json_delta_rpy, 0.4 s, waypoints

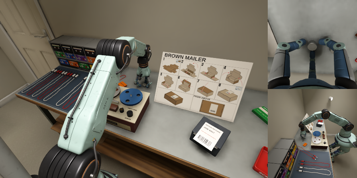R 612 -8 838, -1 0 -100, 51 86 -1, 42, tips 0 -29 146, 25 14 147, -25 15 147. Base. Camera -108 -242 1454, 69 31 -65, 33 -94 -8

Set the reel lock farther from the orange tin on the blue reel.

{"arm": {"position": {"x": 0.0, "y": 0.0, "z": -4.0}, "grip": 0.26, "thumb": {"thumb_x": 0.0, "thumb_y": 4.0, "thumb_z": 0.0}, "index": {"index_x": -4.1, "index_y": -1.9, "index_z": -0.1}, "middle": {"middle_x": 4.0, "middle_y": -2.0, "middle_z": -0.2}}, "base": {"forward": 0.2, "left": 0.0, "turn_left": 0.0}}
